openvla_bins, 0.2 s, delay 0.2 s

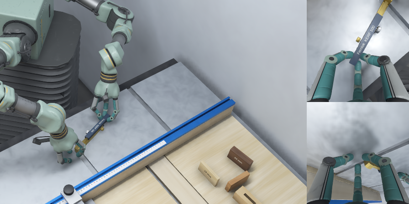R -285 185 1796, 15 57 81, 43 -77 47, 25, tips 0 -21 146, 18 10 146, -17 10 146. L -184 55 1921, -13 90 41, -86 10 -50, 16, tips 0 14 145, 18 -10 146, -12 -7 144. Camera 1540, 14 -64 -76

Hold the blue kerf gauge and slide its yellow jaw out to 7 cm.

127 127 129 126 133 134 58 128 128 128 128 128 128 128 128 128 128 128 128 128 128 128 3 128 128 128 128 128 128 128 128 128
